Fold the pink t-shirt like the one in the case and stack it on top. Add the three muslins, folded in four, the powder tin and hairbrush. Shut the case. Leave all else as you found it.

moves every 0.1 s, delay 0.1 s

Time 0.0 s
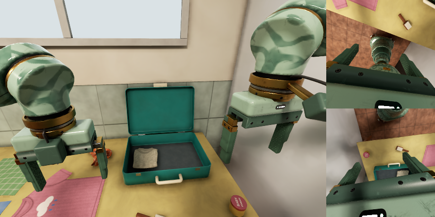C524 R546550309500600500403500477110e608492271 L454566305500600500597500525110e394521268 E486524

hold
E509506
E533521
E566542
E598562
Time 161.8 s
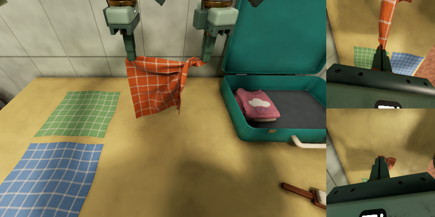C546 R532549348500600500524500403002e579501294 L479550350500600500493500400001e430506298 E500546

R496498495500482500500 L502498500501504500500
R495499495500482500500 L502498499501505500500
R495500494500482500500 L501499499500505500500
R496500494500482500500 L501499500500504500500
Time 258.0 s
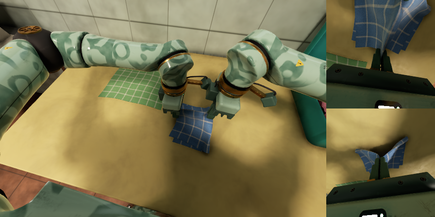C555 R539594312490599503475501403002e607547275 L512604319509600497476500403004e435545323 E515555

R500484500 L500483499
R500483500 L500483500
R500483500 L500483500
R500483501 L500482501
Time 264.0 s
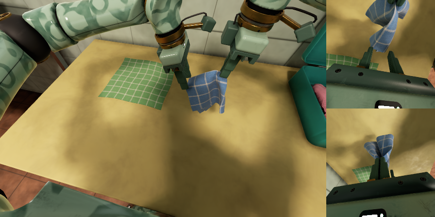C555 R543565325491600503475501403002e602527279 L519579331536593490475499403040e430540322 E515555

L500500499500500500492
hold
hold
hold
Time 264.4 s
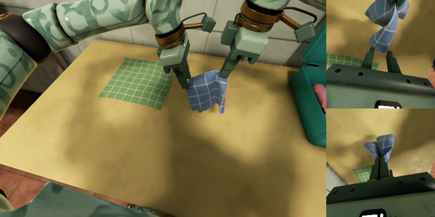C555 R543565325491600503475501403002e602527279 L519579331536593490475499403032e430540322 E515555

L500499500500500500492
hold
hold
L499499499500500500492
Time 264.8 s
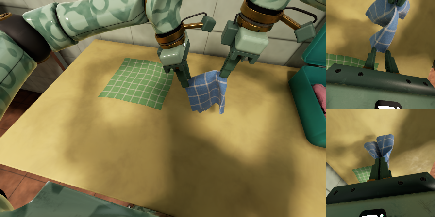C555 R543565325491600503475501403002e602527279 L519579331536593490475499403024e430540322 E515555

hold
hold
L500500499500500500493
hold
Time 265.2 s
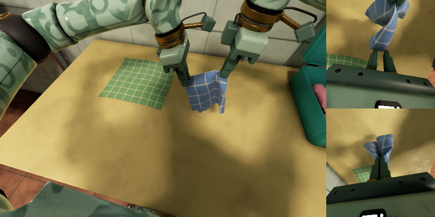C555 R543565325491600503475501403002e602527279 L519579331536593490475499403007e430540322 E515555

L500500500500500500492
hold
L500499499
hold
hold
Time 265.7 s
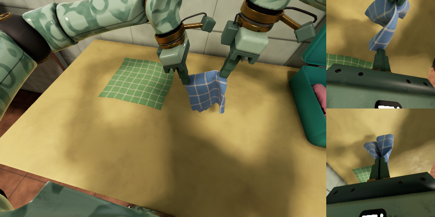C555 R543565325491600503475501403002e602527279 L519579331536593490475499403000e430540322 E515555

L500499500500500500534
L500498502498501500500
L499497503496502499540
L499497503496502499537
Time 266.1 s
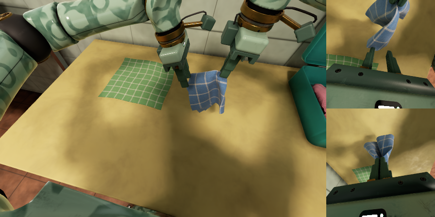C555 R543565325491600503475501403002e602527279 L519578332536592487474496403040e430540323 E515555

L500498502495502499536
L501499500496502499500
L501500499496501500500
L501501499497501500500
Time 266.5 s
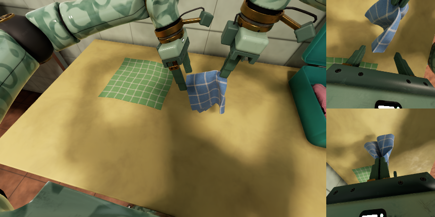C555 R543565325491600503475501403002e602527279 L519578333536591480472490405076e431540323 E515555

L502503499497501500500
L503504498497501501500
L504505498497502501500
L506507497497502500500
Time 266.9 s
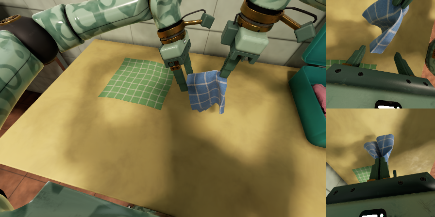C555 R543565325491600503475501403002e602527279 L521580332535590474470485406076e434541323 E515555

L506508497497501500500
L507509497497501500500
L507508497498501500500
L504505498499501500500
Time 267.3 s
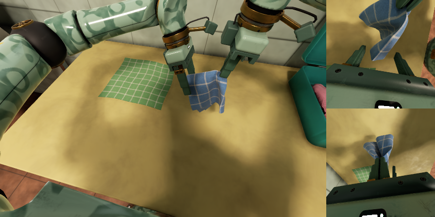C555 R543565325491600503475501403002e602527279 L524584331535589470468481407076e437544323 E515555

hold
hold
hold
hold
R500500500499500496500 L500500499500499497500
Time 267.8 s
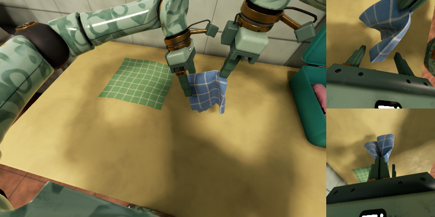C555 R543565325491600503475501403002e602527279 L524585331534589469467481407076e438544323 E515555

R500500500498500491500 L499500499501498494500
R500499500497500488500 L498499500502498493500
R500499499497500488500 L499499500501498493500
R501499499498500489500 L500500499501498492500
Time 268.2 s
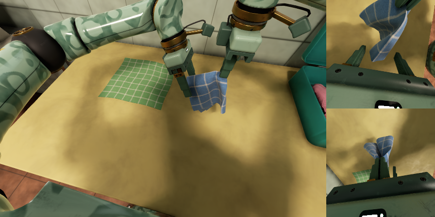C555 R543565325504600499475500403002e595521282 L524585331543586472468485406076e433548322 E515555

R501499499498500489500 L500500499502498492500
R501499499497500489500 L499499500501498493500
R500499499497500489500 L500499499501498493500
R501499500498500489500 L501500499501498493500
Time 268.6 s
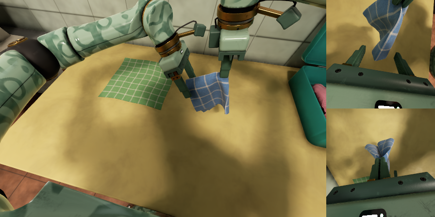C555 R543565325521598495476500403002e587515284 L524585331553581475470490405076e427553320 E515555

R501498500498500489500 L501499499501498493500
R500498499497500489500 L501500499500498493500
R500499499497500489500 L501500499500499493500
R501499499498500489500 L501500499500499493500
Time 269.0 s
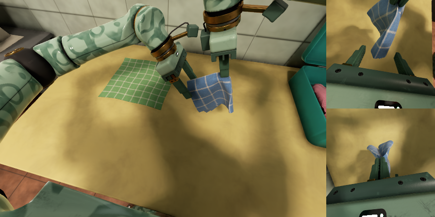C555 R543565325537592491475500403002e578510285 L524585331562575477472494404076e424557318 E515555

R501499499498500489500 L501500498500498493500
R501499499497500489500 L500500498500498494500
R501499499497500489500 L500499499500498494500
R500499499498500489500 L501500499500498493500
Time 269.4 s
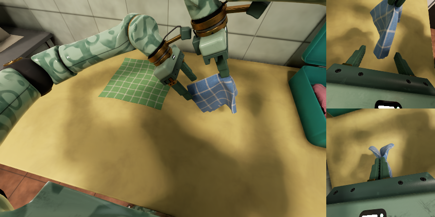C555 R544565325552584487475500403002e568507286 L525585330570569479474497404076e420561316 E515555

R500499499498500490500 L501500499501498493500
R500498500499499494500
L500499499500500499500
R501500499500500500500
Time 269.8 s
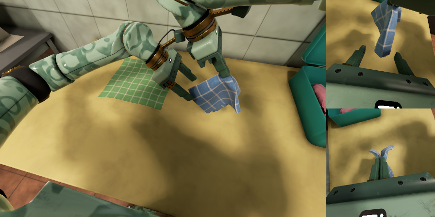C555 R544564325561577485476501403002e563506286 L525585330575563481475500403076e418564314 E515555

hold
L500500499
hold
L501500499
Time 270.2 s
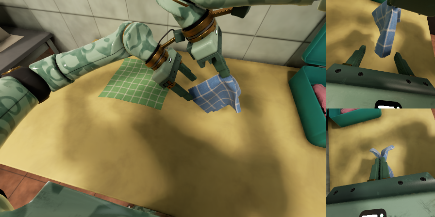C555 R544565325562577485476500403002e563506286 L525585330575563481475499403076e418564314 E515555

L501500498
hold
hold
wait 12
L503502498
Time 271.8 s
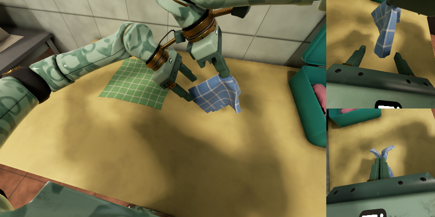C555 R544565325561577485476500403002e563506286 L525585330575563481475499403076e418564314 E515555

L505504496500500500497
L506505495
L506504495
L505504495
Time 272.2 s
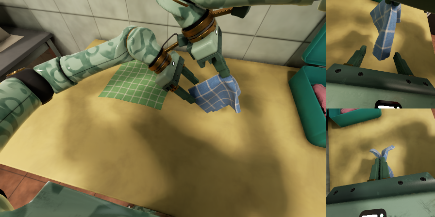C555 R544565325561577485476500403002e563506286 L528588328575563480475499403073e420566314 E515555

L505505495500500500497
L506505495
L506504495
hold
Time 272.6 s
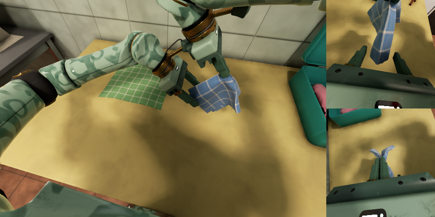C555 R544565325561577485476500403002e563506286 L530590326575563480475499403070e422567314 E515555

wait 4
L500499500
hold
L500499500
hold
hold
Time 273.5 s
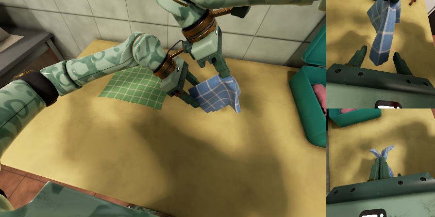C555 R544565325561577485476500403002e563506286 L530590326575563480475499403070e422567314 E515555

L500500500500500500488
L500500500500500500477
L500499500
L500499500500500500488
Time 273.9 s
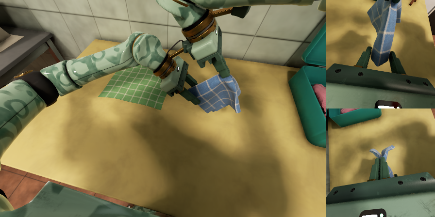C555 R544565325561577485476500403002e563506286 L530590326575563480475499403047e422567314 E515555

L500499501
L500499501500500500488
hold
L500500500500500500490
